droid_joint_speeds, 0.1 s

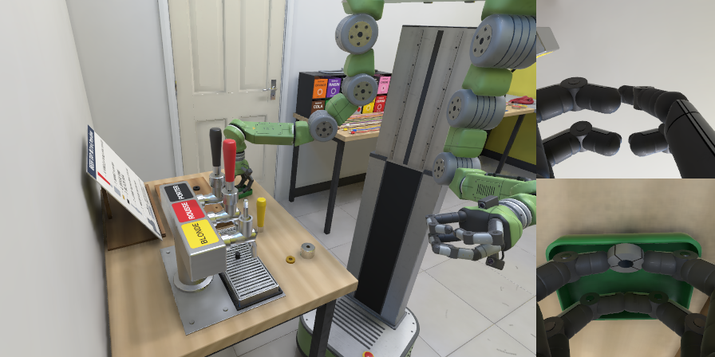R joints 46 -14 40 63 145 109 104, 340 -463 11, 0 1 -100, 100 -8 0, 20, tips 19 -18 130, 18 19 131, -18 4 130, -18 -7 129. L joints 40 -12 3 119 92 -79 -151, 522 281 293, 92 -36 -16, 40 85 35, 0, tips 0 0 147, 18 -11 108, -18 -11 108, -18 11 108. Torso joints 833. Base. Camera 1010 352 605, -64 -62 -45, -71 70 4

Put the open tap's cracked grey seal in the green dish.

[0.00, 0.00, 0.00, 0.00, 0.00, 0.00, 0.00, 0.83, 0.000, 0.000, 0.000, 0.000, 0.014, 0.002, 0.000, 0.013, 0.003, 0.000, -0.012, 0.002, 0.00, 0.00, 0.00, 0.00, 0.00, 0.00, 0.00, 1.00, 0.000, 0.000, 0.000, 0.000, 0.000, 0.000, 0.000, 0.000, 0.000, 0.000, 0.000, 0.000, 0.000, 0.000, 0.000, 0.00]
